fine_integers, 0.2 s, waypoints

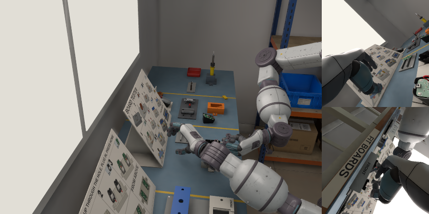R 644 -30 873, 94 -33 -8, 33 94 1, 7, tips 24 39 134, 26 77 136, 9 54 92. L 829 30 889, 59 -40 -70, -40 61 -68, 57, tips 21 -19 153, 30 -97 155, 5 -97 154. Base. Camera 709 1095 1660, 15 -86 -49, -99 -17 0
64406,-3042,87274,2836,16294,-2524,672,2426,3862,13356,2620,7733,13563,891,5415,9230,82925,3037,88867,-8684,23897,-8614,5710,2121,-1934,15312,2999,-9704,15468,546,-9663,15426,0,0,0

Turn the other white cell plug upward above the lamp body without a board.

65956,-3788,86874,2826,16304,-2516,652,2400,3844,13320,2609,7719,13563,890,5452,9206,82917,3093,88874,-8578,23993,-8590,5715,2123,-1942,15314,3000,-9687,15467,550,-9691,15493,-23,42,2
